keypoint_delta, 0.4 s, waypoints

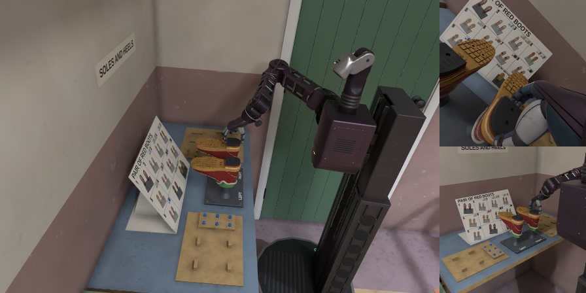R 104 715 1106, 1 100 0, -100 1 6, 53, tips 13 6 105, 20 71 106, 5 71 105, -9 36 47, -18 35 43. Base. Camera 1676, 3 56 83, 100 -6 0

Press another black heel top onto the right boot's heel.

R500506500487501501516501500t502516499i499491500m500493499r500501500l500500500 B500500500
